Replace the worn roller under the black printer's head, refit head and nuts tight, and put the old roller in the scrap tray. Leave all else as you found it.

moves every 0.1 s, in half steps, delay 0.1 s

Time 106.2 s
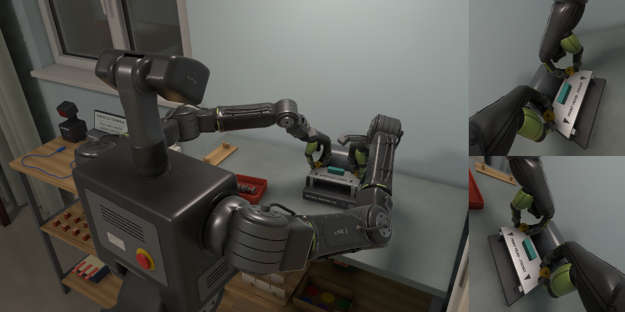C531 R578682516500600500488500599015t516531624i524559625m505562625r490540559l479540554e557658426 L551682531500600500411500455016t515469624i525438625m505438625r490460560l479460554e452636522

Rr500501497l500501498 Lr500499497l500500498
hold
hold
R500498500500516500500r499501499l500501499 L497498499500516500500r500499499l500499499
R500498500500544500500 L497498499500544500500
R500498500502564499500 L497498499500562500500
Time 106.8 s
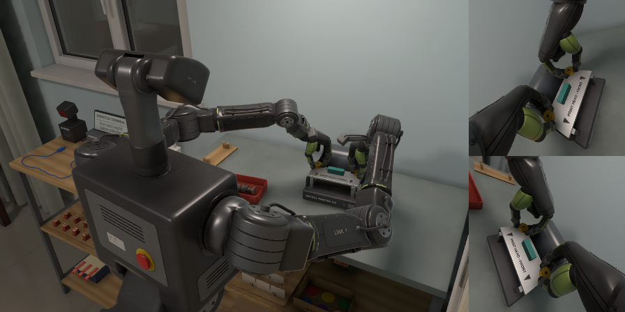C531 R577682516500600500492500600015t515530624i524559625m505562625r490541557l478541552e557658426 L551682531500600500409500459016t515469624i525438625m504438625r490459557l479460552e452636522

R500498500502568499500t503533485r500502499l500500499 L497498499500564500500r499499499l500499499
R502498499500562500500 L497498499500560500500
R502498499500554500500 L497498499500554500500
R502498499499538498500 L496498497502540499500
R502498499499520498500t507533486i496486494m501483492
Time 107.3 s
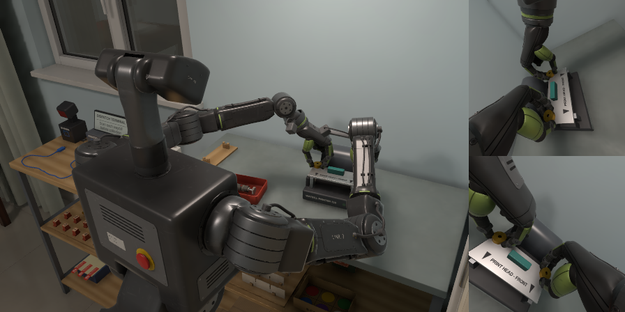C531 R577682516499600500547500588014t511531623i525557625m505562625r490543556l478541551e554664426 L550683532500600500401500515015t516469623i525438625m504439624r490458556l478458551e454639520

L496496497500504500500t502469486i495519492m501515493r500499500
Rt509532486 L499496498
L499498498500500500500
Rt510531487i497487495m498484492
R501496497t505516495i499493497m499491496 L497496499t500483495i498510497m501508497
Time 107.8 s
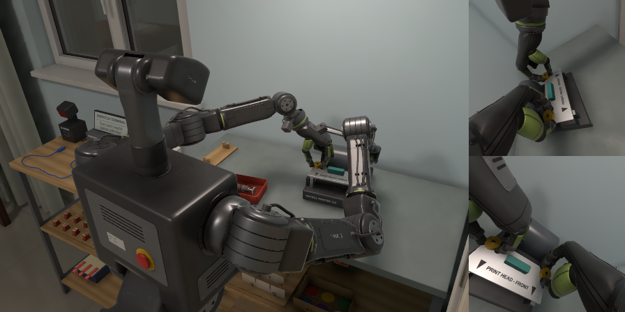C531 R577682516500600500552500586015t510530623i524558625m508563625r490543556l478541551e553664426 L550683531500600500402500520015t517468623i524438625m504439625r490457556l478458551e455639519

Rt499500500i500499500m500499500 Lt500501500i501500500m500501500
R501488497t500498500i500502500m501502500 L497488499t500502500i500498500m500498500
R501474497t500496500i500504500m500504500 L496474497t500503500i500496500m500496500
R501452488t501492500i499511500m500509500r500499502l500499501 L490452494t499507500i499492500m500492500r500501502l500501501
R500430473t503493500i500512500m499506500r500497503l501497503 L476432488t499507500i499493499m501492500r500500504l501503503e480470517
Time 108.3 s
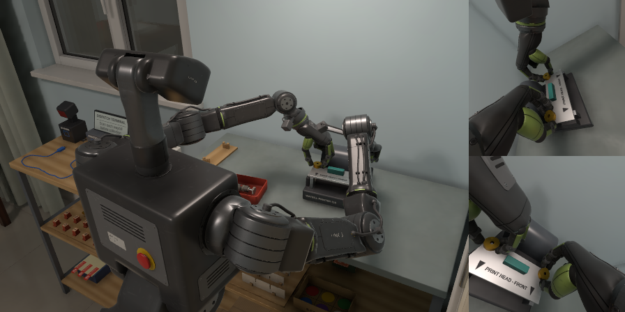C531 R578680516500600500552500585022t510527624i525561625m508566625r490543556l478541551e554663427 L550680532500600500402500520021t517471624i525435626m504436625r490457556l478458551e455638520

R503428453t503497500i499508500r500498506l501498505 L457430477i499496500r500501504l501502505e458468528
R507440431t503500500r500499504 L436440468t499502501m502498500
R509454421e531496450 L428454465m501500500r500503504l500500502
R508462424r500500502l500501503 L432464468r500501505l500500502
R506472441t501501501 L446472474r500501504
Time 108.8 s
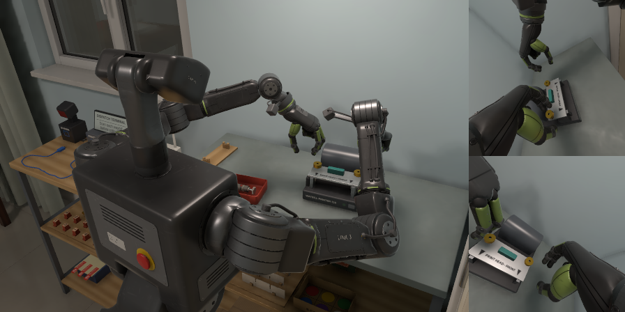C531 R580664501501600500552500585035t514522624i523572625m507572626r490540562l478539556e562659417 L537664525500600500402500519035t515478625i524428626m506429625r490460562l478461556e438631529

R502482461r500500502l500500502 L464482483l501500502
R501490479r500500502 L482490491r500500501
Rr500500502l501500501 L492496497l500500502
Rr500500502l501500501
Ll500500501
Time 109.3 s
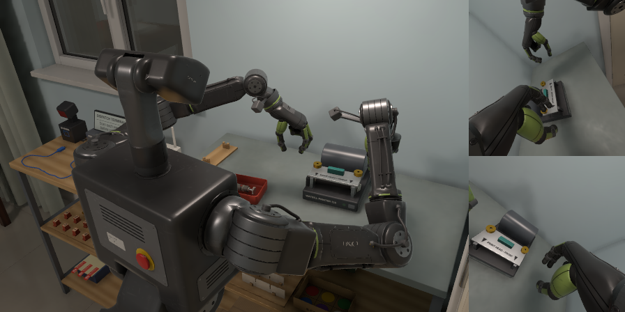C531 R581661493500600500552500586034t515522625i523572625m507572626r490540565l479539559e563659414 L530661522500600500402500519035t515478625i524428626m506429625r490460566l478461559e434631530

hold
hold
hold
L498496496
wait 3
R496506513502488499500t500496500i500504501m500504500 L512508505500488500500t500504500i500496500m500496500
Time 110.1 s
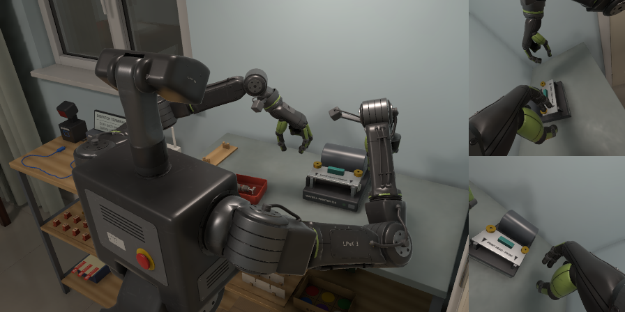C531 R581661493500600499552500586034t515522625i523572625m507572626r490540566l479539560e563659414 L530660521500600500402500519035t515478625i524428626m506429625r490460566l478461559e434631530

R493516530500472500500 L527518513500472500500
R492532554500454500500i500503500 L548530523500454500500
R491540570500440500500 L564540532502440499500
R489542575500436500500 L568542532502436499500
R490538568500440500500 L561538531500440500500
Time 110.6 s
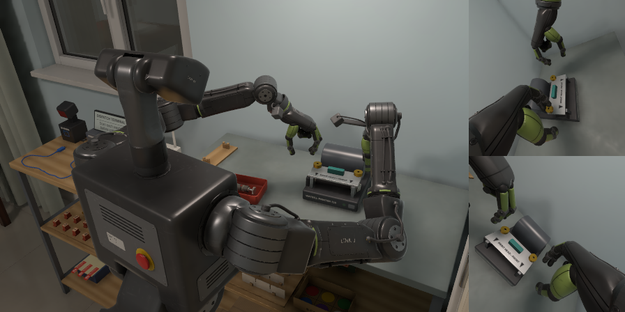C531 R579668506500600499517501599042t515519625i523576625m507576626r490540566l479539560e560657421 L542668527500600500401500483042t515482625i524424626m506425625r490460566l478461559e445632526

R491526548502456499500 L543526523502454499500
R491516530502472499500 L526516511502472499500
R493504513502488499500 L509506504502486499500
L501500502
R499498498
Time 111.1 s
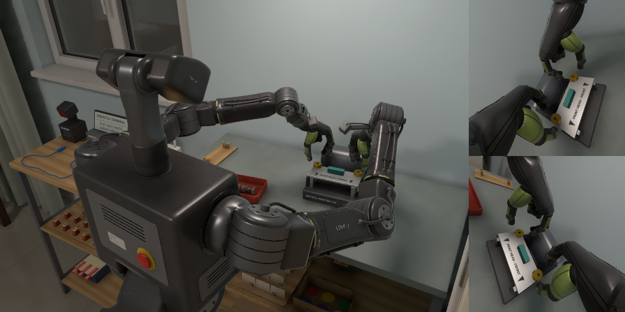C531 R578674516500600500488500599042t515519625i523576625m507576626r490540566l479539560e558654428 L551674531499600500411499455042t515482625i524424626m506425625r490460566l478461559e452632522

R499500498500500500500
hold
hold
R497496499
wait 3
R497518499 L497518499e502504499
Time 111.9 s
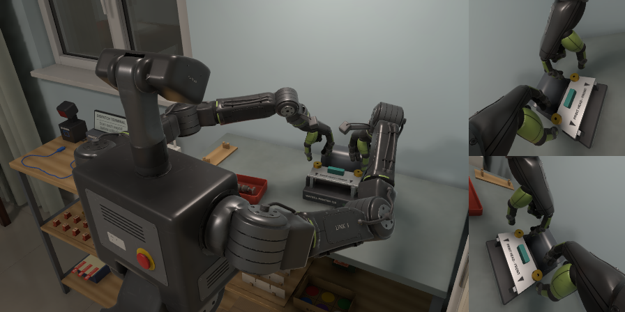C531 R578674516500600500488500599042t515519625i523576625m507576626r490540566l479539560e558654428 L551674532499600500411500455042t515482625i524424626m506425625r490460566l478461559e452632522

R497538499 L496536497
R497540499 L496538497
R497526499 L494528501
R496514497 L472516516
L455502526
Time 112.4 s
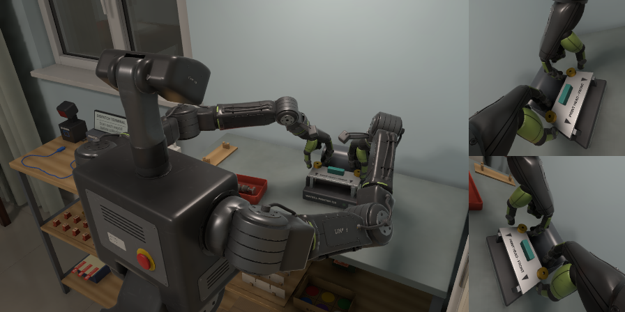C531 R578682516500600500488500599042t515519625i523576625m507576626r490540566l479539560e557658427 L550682532499600500411499455042t515482625i524424626m506425625r490460566l478461559e450636523

R497496499 L472496499
R494496496 L504498460
R477498478 L523500441
R468498460 L527500439i502504499
R493496470 L521498480i501507499
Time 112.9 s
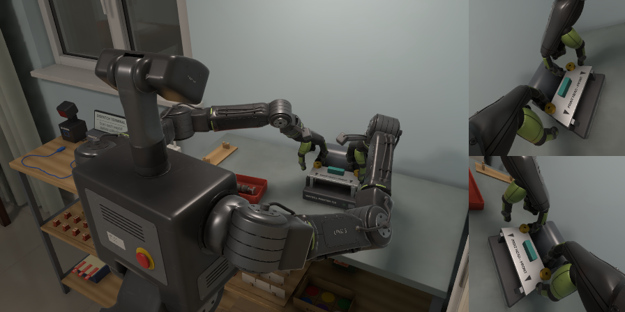C531 R576682515500600500488500599042t515519625i523576625m507576626r490540566l479539560e557660425 L547682530500600501411500454045t515482625i523420626m505424625r490460566l478461559e449636524

R532496492 L510496529i500502500e514496493
R557498506m499496499 L480498557m501504499e482496509
R558500513m498492498 L457500543m500501500e459498521
R516500519i498496500 L473500500
R461498520m500499500 L508496458
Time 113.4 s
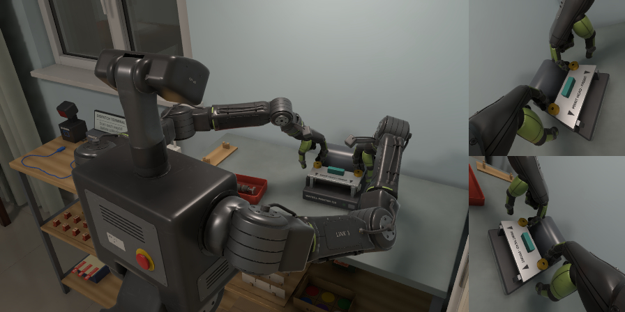C531 R583682513500600500488500599044t515519625i524579626m506576625r490540566l479539560e559657425 L545682535500600500411500455042t515482625i524425626m506425625r490460566l478461559e447636524

R440496493i500499500 L523496436
R450496465 L525496440
R492496471m500501500 L520496483i500505499
R532496492 L511498530
R560500507 L481498555i500499500m501504499
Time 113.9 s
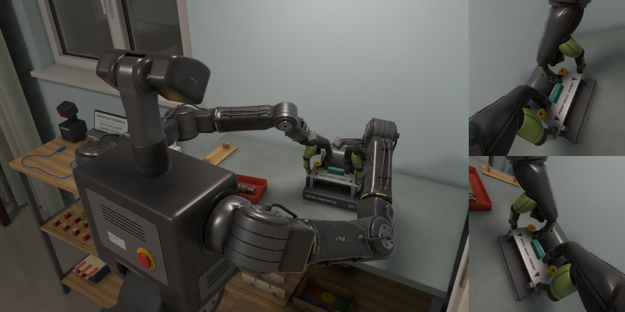C531 R575682511500600500488500599045t515518625i523575626m507581626r490540566l479539560e558661422 L550682528499600500411500455043t515482625i524426625m506424626r490460566l478461559e452636522

R558502513m499492499 L457500543m500501500
R517498516 L473500500i500499500
R462496517m500499500 L506498459m500499500e507496496
R440496493m500501500 L524496438
R449498466 L523496441i501505500
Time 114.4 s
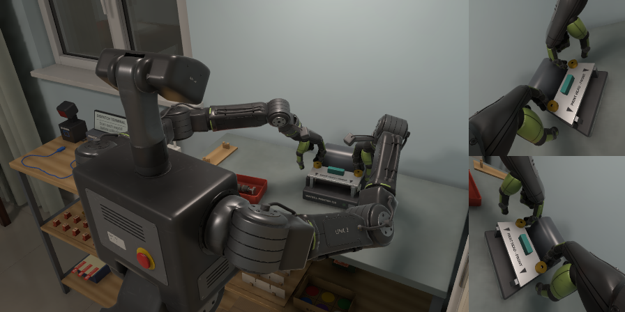C531 R578682515500600500488500599042t515518625i524575626m506574625r490540566l479539560e557660425 L547682531500600500411500454045t515482625i523419625m506425625r490460566l478461559e449636524

R494496471 L521496480i500506500
R535498493 L511498530i500502500m501507499
R560498507 L482498557m500504500
R558500513m499493499 L458500544i500499500m500501500
R518498518 L473498500
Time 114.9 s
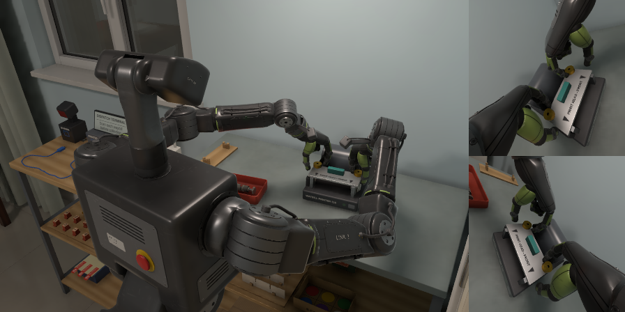C531 R579682512499600500487500599045t515518625i525578626m507578626r490540566l479539560e558659424 L548682533499600500411499455042t515482625i524426625m506425625r490460566l478461559e450636523

R462498517i499496500m500499500 L505496457m500499500
R440496493i500499500 L523496436
R450496465m500501500 L525498440e532496484
R493498470 L520498478i500506500e525494487
R535498493 L515498524i500502500m501507499
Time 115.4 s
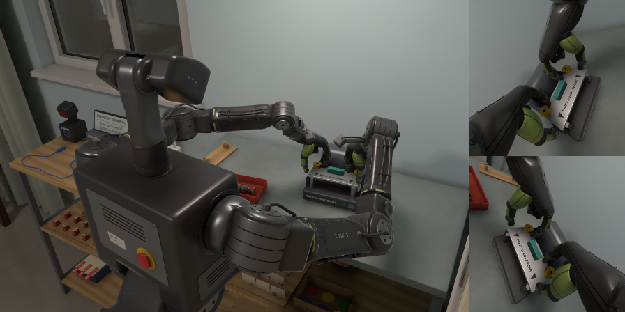C531 R573682511500600500488500599043t515518625i524575626m507577626r490540566l479539560e558662422 L549682526500600500411500455045t515482625i524424625m506420626r490460566l478461559e451636522

R560498507 L508498537m500504499
R558500513m498492499 Li500499500
R517498516m499495499 Lm500499500
R464496518m500499500 L500496496
R457494513
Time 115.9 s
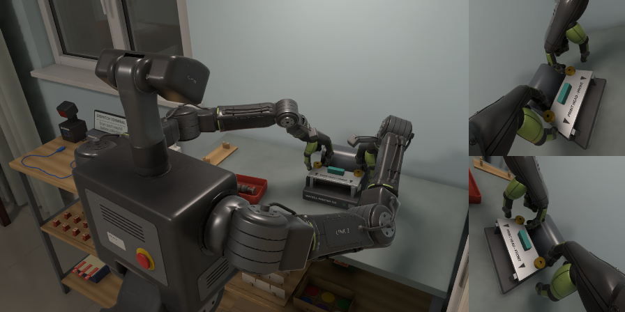C531 R581682514500600500488500599041t515518625i524575626m506574625r490540566l479539560e557658426 L551682531499600500411499455042t515482625i524425625m506425625r490460566l478461559e452636522

hold
Rm500501500
hold
hold
R497498499
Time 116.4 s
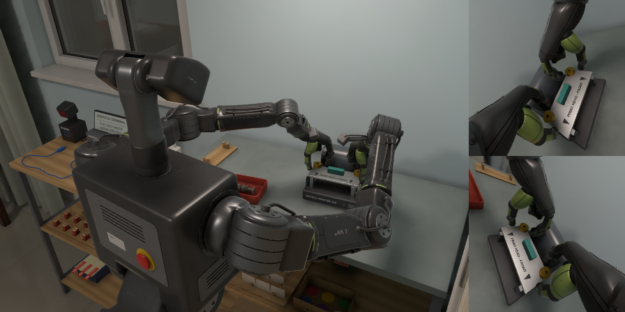C531 R578682515500600500488500599042t515518625i524575626m506575625r490540566l479539560e557658426 L551682531499600500411500455043t515482625i524425625m506424625r490460566l478461559e452636522

Rt500513500i500487500m500488500 Lt500487500i500512500m500512500
R497498499
R500498500t500513500i500487500m500488500 L498498501t500487500i500513500m500512500
R500500500t500502500m500495500 Lt500495498i500503499m500502499
Rt500507498i499496499m500497499 L498500501t501483494i499507497m500507497r500500498l501500498
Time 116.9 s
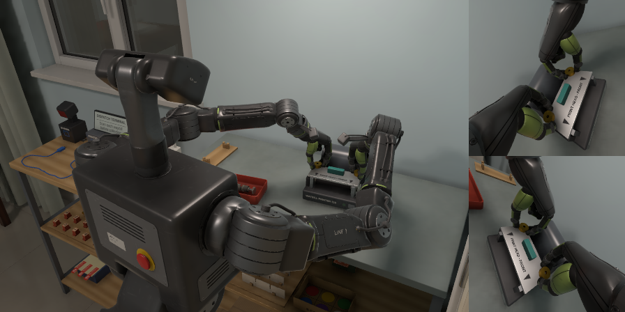C531 R578682516500600500488500599020t515529626i524562626m506564626r490540566l479539560e557658427 L551682531499600500411500455020t515471625i524437626m506436626r490460566l478461559e452636522

Rt502521492i498491496m500492496r500500498l500500498 Lt503470488i498513495m499512494r500500497
Rt504533486i497485494m499487493r500500497 Lt504466485i497516494m499515493r500500497l501500497
Rt504536484i497483493m499485493r500500497l501500497 Lt503467485r500500497
Rt505536483i497481492m499484492r500500497 Lt503466485i497516494m499516493r500500497l501499498
Rt505535484r500500497l501501498 Lr500500497l501499498
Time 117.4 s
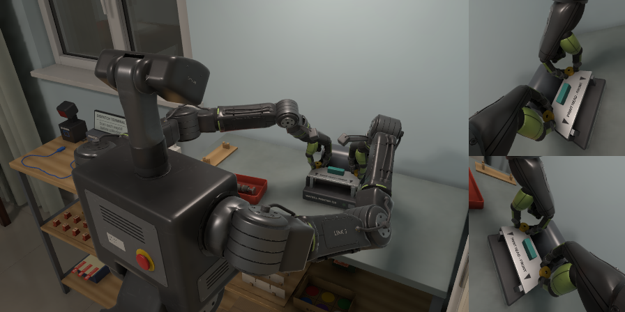C531 R578682515500600500488500599015t515531624i525561625m505562625r490540562l479539556e557658427 L551682531499600500411499455016t516468624i523439625m506437624r490460562l479461556e452636522

R500498500500516500500i496482493m500484492r500500497l500500498 L497498504499516498500r500500497l500500498
R499498503502544499500r500500497l500500498 L496498502499544498500l500500498
R499498503502564499500 L496498502500562500500t502466484r500499497l500500498
R501498502502568499500t508534485i496485494m500484493r500501497l500501498 L496498502502566499500
R504496503502562499500t511531487i496488495m499484493l500501498 L498496501502562499500t497468485i498519493l500499499
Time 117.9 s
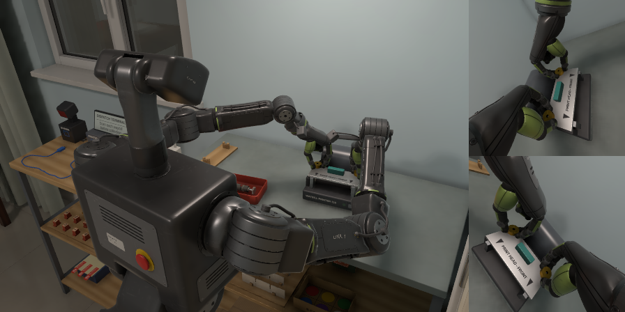C531 R577683516500600500520500598014t508531624i525558625m506563625r490540559l479540554e556662425 L551682531499600500401499486015t521467624i523437625m504439624r490459558l479460552e451637522

R505496502502554499500t513531487m499484493l500501498 L498496501500554500500
R504496500500540500500t515530488r499501499 L499496498499538498500t491470486r500499499l500499499
R506496499500522500500t515532487l500501499 L499496498499520498500
Rt510533486r500501499 Lt488470486r499499499l500499499
Rt509534485m499483492r500502499
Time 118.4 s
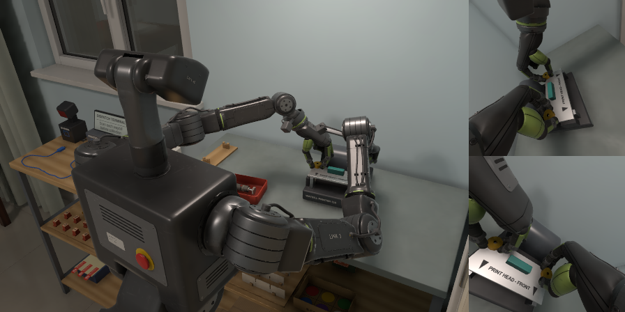C531 R577683516499600500551501586014t513531624i523557624m507563625r490542556l478542551e553664427 L550683532500600499402501520013t522466624i524437626m504440624r490458556l478459551e455639519

R507496496501502497500
Lt490469485r500499500
hold
Rt505518494i499494498m498491496 Lt494484494i499510497m501506497
Rt499500500i500499500m500499500 Lt501500500i500501500m500501500r500501500
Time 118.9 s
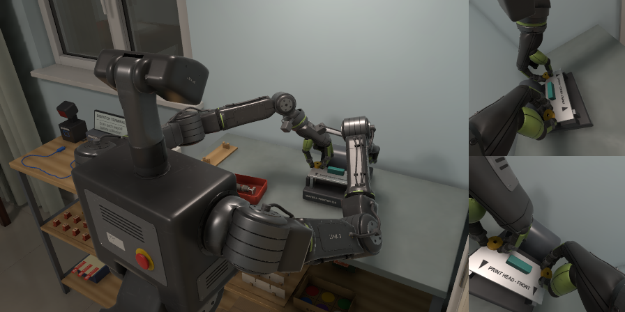C531 R577683516500600500551500586014t513531624i523557624m508563625r490543556l478542551e553664427 L550683532500600499402500519014t520467624i524437626m504440624r490457556l478458551e455639520

R507486496t500498500i500502500m500502500 L500486496t501502500i500498500m500498500
R506472495t500497500i500504500m501504500 L500472496t500503500i499496500m500496500
R504450487t501492499i500511500m500510500r500499502l500499501 L491452491t498508500i499491500m500490500r500501502l500501501
R501430472i500512500m499506500r500496504l500500503 L476434488503500501500t496508500i500494500m501491501r500503503l501503503e478464518
R502428452t501496500i500508500r500499505l500499503 L454430481t496506500m502495501r500501506l500501504e458470528
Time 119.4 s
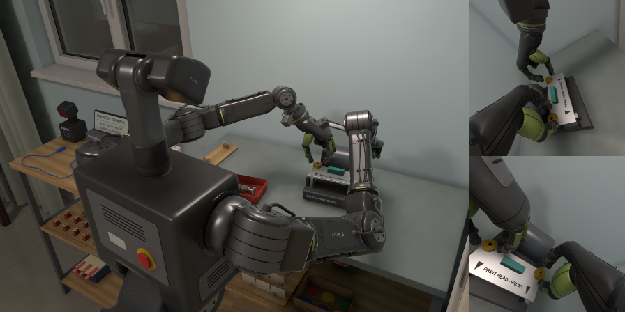C531 R579674514500600500552500585033t514522624i523568625m507572625r490541558l478541552e555661426 L549674530500600500402500520031t519476624i524428626m504430625r490460558l478460552e453634522

R505438432r500499503l501498506 L433440471t496502500r500500504l500501503e439482534
R509454421t501501500r500501504 L425456464m501500500r500500503l500499504e432488533
R509462426t501501500 L432464468r500500502l501501504e437490526
R507472440r500501503l500500502 L446474474498500501500r500500502l501501504
R504482460r500500502 L464482483r500500502
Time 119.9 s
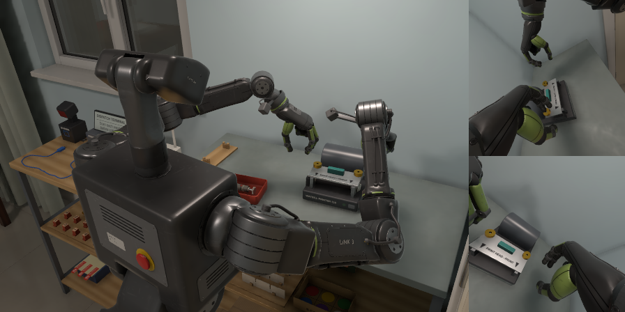C531 R580662496501600501552499586035t515522624i523571625m507572625r490541564l479539559e561661416 L533662523501600501402500520034t516478624i524428626m506429625r490460563l479461558e436631530

R501490479e509494486 L481490489r500500502
R499494494r500499501
R499496498r500499501 L497496499
L497498499
Lr500500501
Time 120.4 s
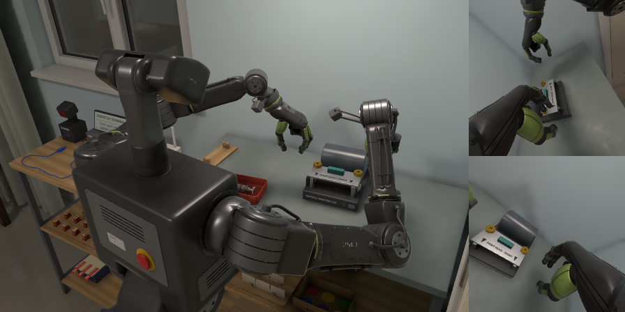C531 R581661493500600500552500586035t515522624i523571625m507572625r490540566l478539559e563660414 L530661522500600500402500520034t515478624i524428626m506429625r490460565l479461560e434630530

hold
hold
hold
hold
hold
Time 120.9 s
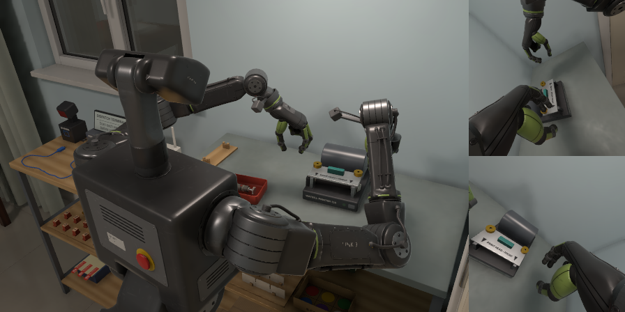C531 R581661493500600500552500586035t515522624i523571625m507572625r490540566l478539559e563660414 L530661522500600500402500520034t515478624i524428626m506429625r490460566l479461560e434630530

hold
hold
hold
hold
hold
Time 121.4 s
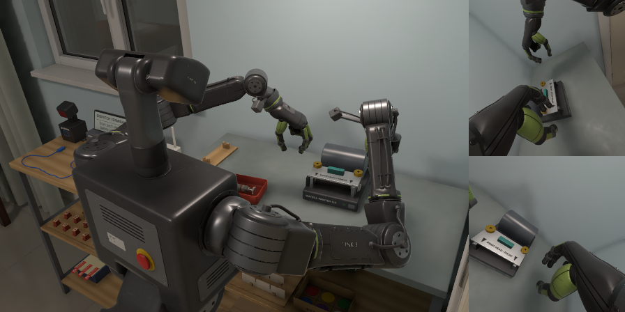C531 R581661493500600500552500586035t515522624i523571625m507572625r490540566l478539559e563660414 L530661522500600500402500520034t515478624i524428626m506429625r490460566l479461560e434630530

done
